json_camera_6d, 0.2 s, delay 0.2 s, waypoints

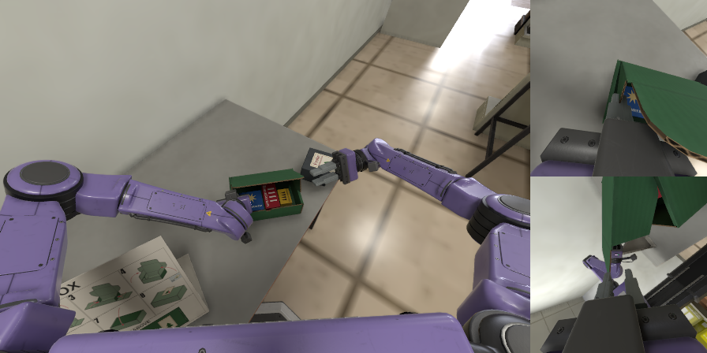R 155 3 658, -93 36 -9, 29 86 42, 24. L -100 72 715, -12 -15 98, 97 -21 8, 2. Base. Head -3 54. Camera 749, 0 -58 -81
{"right": {"position": [0.155, 0.003, 0.658], "rotation": [-0.225, -0.367, 0.903, 0.292, 0.859, 0.421], "gripper": 0.024}, "left": {"position": [-0.100, 0.072, 0.715], "rotation": [-0.194, -0.965, -0.174, 0.974, -0.211, 0.082], "gripper": 0.002}, "base": [0.000, 0.000, 0.000], "head": [-0.050, 0.949]}

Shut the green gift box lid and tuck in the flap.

{"right": {"position": [0.145, -0.001, 0.656], "rotation": [-0.276, -0.113, 0.955, 0.111, 0.983, 0.149], "gripper": 0.024}, "left": {"position": [-0.100, 0.072, 0.716], "rotation": [-0.196, -0.965, -0.175, 0.974, -0.213, 0.080], "gripper": 0.000}, "base": [0.000, 0.000, -0.001], "head": [-0.047, 0.949]}
